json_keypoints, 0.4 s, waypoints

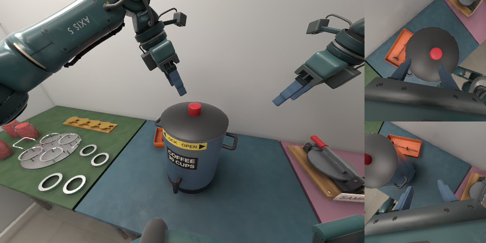R 377 -350 392, 39 12 -91, 30 -95 1, 62. L 478 -63 407, 8 -41 -91, -98 -20 0, 70. Base. Head -10 36. Camera 115 -15 544, 79 -14 -59, -17 -98 0
{"right": {"points": [329.9, -364.4, 501.7, 364.9, -310.9, 392.1, 389.6, -389.4, 392.6]}, "left": {"points": [468.2, -13.8, 515.7, 434.0, -71.9, 406.7, 522.1, -54.1, 406.6]}, "base": [0.0, 0.0, 0.000], "head": [-0.175, 0.633]}

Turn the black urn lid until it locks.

{"right": {"points": [330.0, -364.3, 501.6, 364.9, -310.9, 392.0, 389.6, -389.4, 392.5]}, "left": {"points": [485.5, 32.4, 532.1, 455.9, -28.3, 423.1, 542.4, -3.7, 423.1]}, "head": [-0.175, 0.632]}
